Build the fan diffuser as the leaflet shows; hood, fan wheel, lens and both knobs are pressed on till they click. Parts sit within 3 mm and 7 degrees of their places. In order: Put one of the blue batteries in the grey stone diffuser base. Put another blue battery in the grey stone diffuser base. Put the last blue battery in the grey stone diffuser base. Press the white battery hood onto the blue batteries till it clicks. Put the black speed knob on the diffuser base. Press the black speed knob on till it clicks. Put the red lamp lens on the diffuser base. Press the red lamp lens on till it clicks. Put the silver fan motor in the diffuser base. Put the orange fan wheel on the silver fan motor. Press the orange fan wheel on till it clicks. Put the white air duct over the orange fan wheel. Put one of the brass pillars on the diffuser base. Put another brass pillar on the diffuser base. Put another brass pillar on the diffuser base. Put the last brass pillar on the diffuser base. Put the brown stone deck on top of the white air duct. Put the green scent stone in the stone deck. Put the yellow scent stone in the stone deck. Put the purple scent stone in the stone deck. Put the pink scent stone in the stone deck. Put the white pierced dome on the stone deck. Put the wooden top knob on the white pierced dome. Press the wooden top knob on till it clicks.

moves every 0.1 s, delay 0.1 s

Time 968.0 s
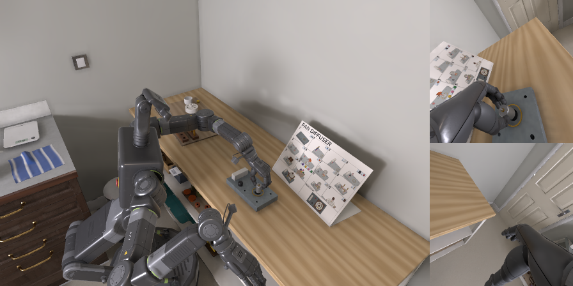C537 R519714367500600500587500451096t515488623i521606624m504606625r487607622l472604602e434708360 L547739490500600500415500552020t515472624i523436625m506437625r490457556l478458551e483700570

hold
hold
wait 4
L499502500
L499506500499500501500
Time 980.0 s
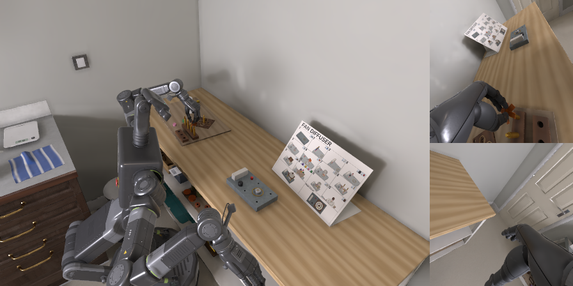C537 R518714367500600500587500451096t515488623i521606624m504606625r487607622l472604602e434708360 L465726607500600500410499543006t515465624i523446625m506443625r490459557l479459552e371699624

L536502450500502500500t501492497i499505498m500504498
L537501449499502499500e557500511
L536501448499503499500e561499506
L535501448500503500500t501490497e564497502
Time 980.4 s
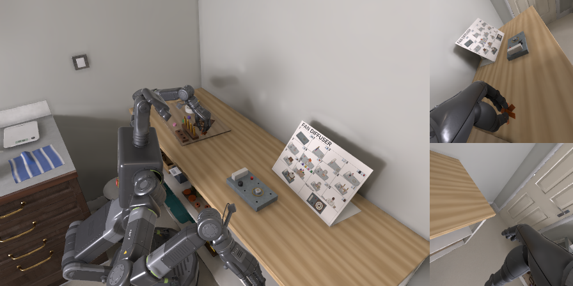C537 R518714367500600500587500451096t515488623i521606624m504606625r487607622l472604602e434708360 L480727585500600500412500547006t515465624i524446625m507443625r490457556l478458551e393700630

L535503449500503500500t501489497i499505498e566498496
L535501450500503499500t501490497e565497490
L535501449500503499500t501489497m499505498e565497484
L535502449500502500500t501488497i499506498e563497479
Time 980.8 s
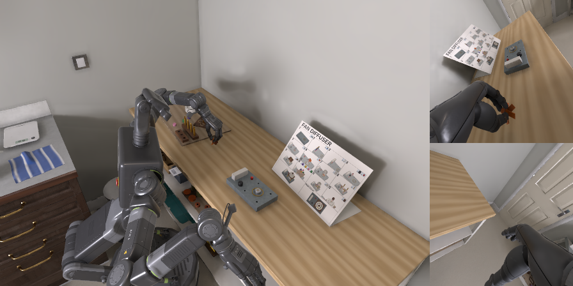C537 R519714367500600500587500451096t515488623i521606624m504606625r487607622l472604602e434708360 L496727563500600500414499551006t515465624i524446625m507443625r490457556l478458551e421699629

L535502449499502500500t501487496m499506497e560497474
L535502449499503499500i498507498e557497469
L535501450500503499500m500507497e553497465
L534500450500503499500e548496462
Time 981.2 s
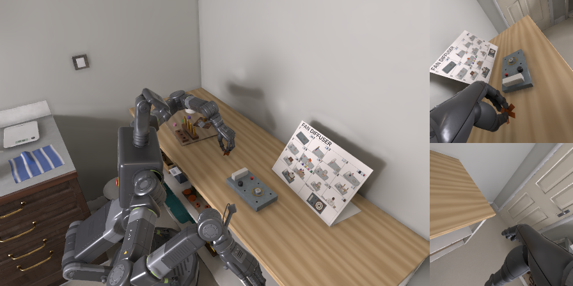C537 R519714367500600500587500451096t515488623i521606624m504606625r487607622l472604602e434708360 L511729541499600500416499554005t515464624i524446625m505443625r490457556l478458551e447697618

L534501450499503499500e545497458
L534501450499503499500e540498456
L535501450500503499500
L535501450500503499500
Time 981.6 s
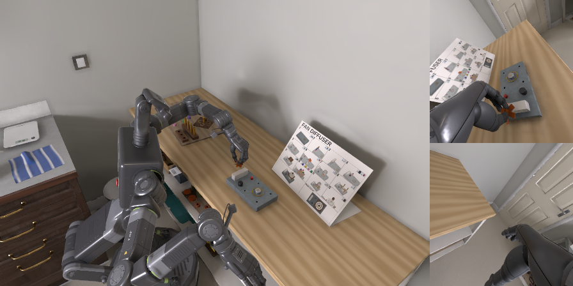C537 R519714367500600500587500451096t515488623i521606624m504606625r487607622l472604602e434708360 L526729520499600500419499558005t515464624i523446625m506443625r490457556l478458551e467696600

L534502450
L533501452499502499500
L530503457500503499500e519499449
L520510472e511502466
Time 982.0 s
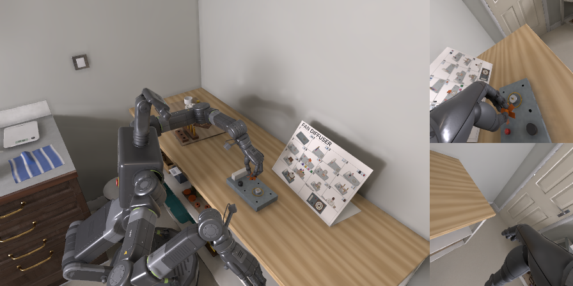C537 R519714367500600500587500451096t515488623i521606624m504606625r487607622l472604602e434708360 L541730498499600500421499561005t515464624i523446625m506443625r490457556l478458551e480696578

L509516488
L503513499499500499500
Lt501492498i499505498m500505498
hold
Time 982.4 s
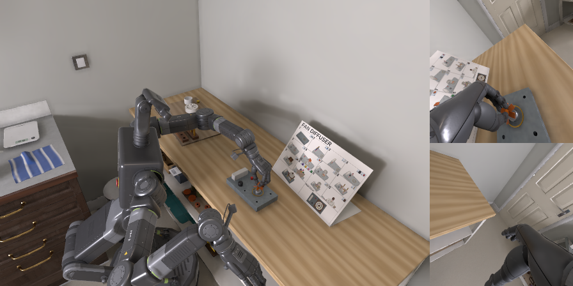C537 R519714367500600500587500451096t515488623i521606624m504606625r487607622l472604602e434708360 L547736490500600501422499562005t515464624i523446625m506443625r490457556l478458551e483698569

hold
Lm500504498
hold
L498499502
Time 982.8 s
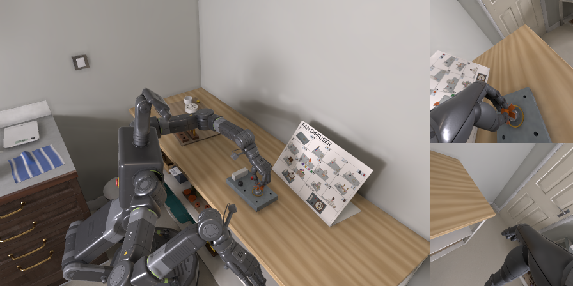C537 R519714367500600500587500451096t515488623i521606624m504606625r487607622l472604602e434708360 L547736490500600500422500562005t515465624i524446625m506443625r490457556l478458551e483698569

L497498502
hold
L498498501
hold
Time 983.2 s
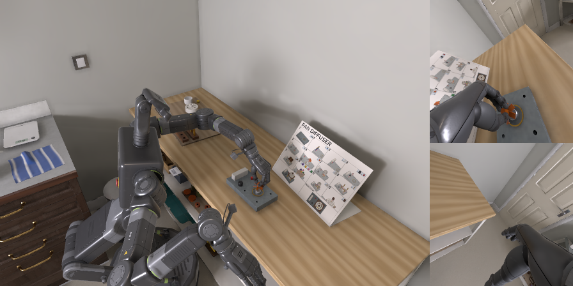C537 R519714367500600500587500451096t515488623i521606624m504606625r487607622l472604602e434708360 L547736490500600500422500562005t515465624i524446625m506443625r490457556l478458551e483698570

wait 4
L498501499500502500500
L498504498500504500500
L498506499
L499507500
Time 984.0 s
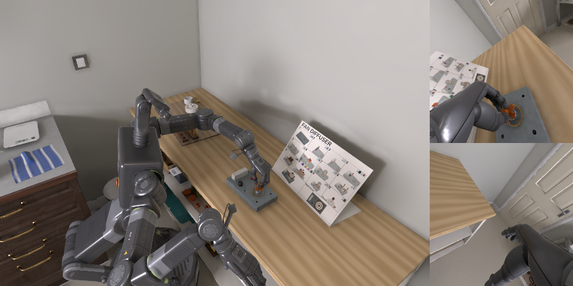C537 R519714367500600500587500451096t515488623i521606624m504606625r487607622l472604602e434708360 L546737490500600500424500565005t515465624i524446625m506443625r490457556l478458551e483699570

L499507501
L499506501
L499503501
hold
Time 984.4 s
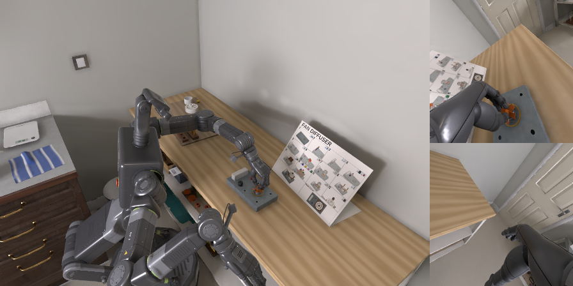C537 R519714367500600500587500451096t515488623i521606624m504606625r487607622l472604602e434708360 L546740490500600500424500565005t515465624i524446625m506443625r490457556l478458551e483701570

Lt501490497
Lt501488496i499505498m500505498
Lt501487496i498506498
Lt501492498i499504499m500503499
Lt500499500i500501500m500501500
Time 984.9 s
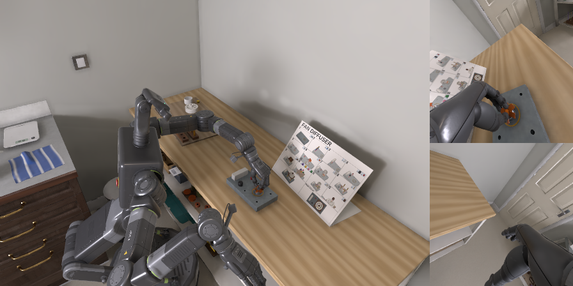C537 R519714367500600500587500451096t515488623i521606624m504606625r487607622l472604602e434708360 L546740490500600500424500565005t515465624i523447625m506443625r490457556l478458551e483701570

Lt500501500i500499500m500499500
L499499500t500502500i500498500m500498500
Lt500502500i500497500m500497500
Lt500502500i500497500m500497500
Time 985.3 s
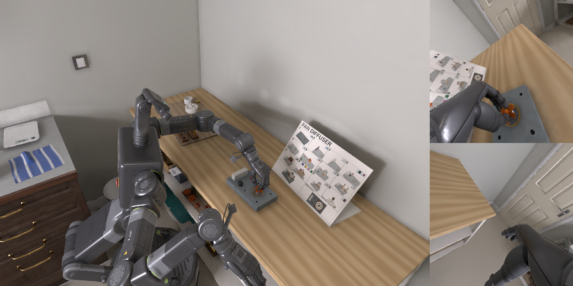C537 R519714367500600500587500451096t515488623i521606624m504606625r487607622l472604602e434708360 L546740490500600500424500565009t514468625i524445625m506442625r490457556l478458551e483701570

L498498501t500505500i500491500m500494500r500501502l500501502
L498496501t501504500r500501504l500501503
L499493501t501502500r500503505l501503504
L499490501r500501506l501501505
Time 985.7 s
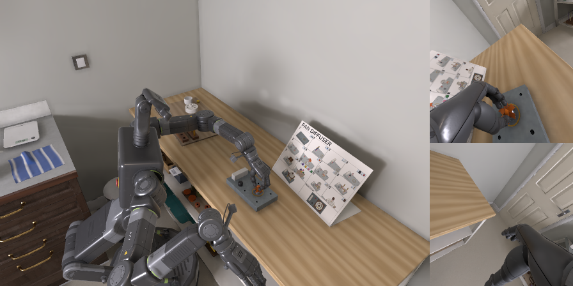C537 R519714367500600500587500451096t515488623i521606624m504606625r487607622l472604602e434708360 L546740490500600500424500565020t515472625i524437625m506436625r490459559l478459553e483701570

L499489500i500499500
Lr500499503l500500503
Lr500500502
Lr500500502l500500502
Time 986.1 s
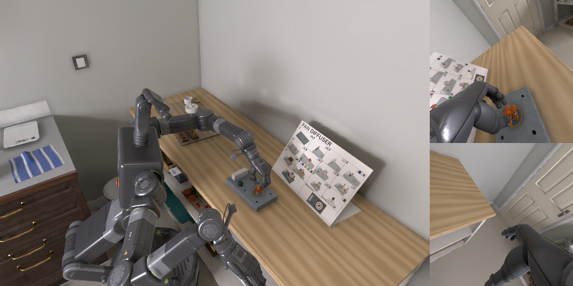C537 R519714367500600500587500451096t515488623i521606624m504606625r487607622l472604602e434708360 L546737490500600500424500565021t515472625i524435625m506436625r490459564l478461558e483699570

L499498501
Lr500500501
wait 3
L499497502t500494500i500504500m500503501
L499497503i500505500m500504501
Lt500494500i500505500m500504500
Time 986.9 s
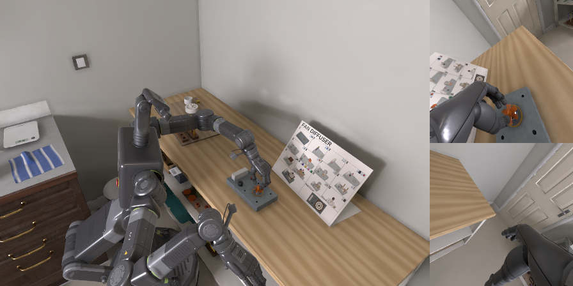C537 R519714367500600500587500451096t515488623i521606624m504606625r487607622l472604602e434708360 L546737490500600500424500565020t515471625i524436625m506436625r490460566l478460559e483699570

Lt500495500i500505500m500506500
Lt500495500i500505500m500506500
Lt500495500i500505500
Lt500495500i500506500m500506500
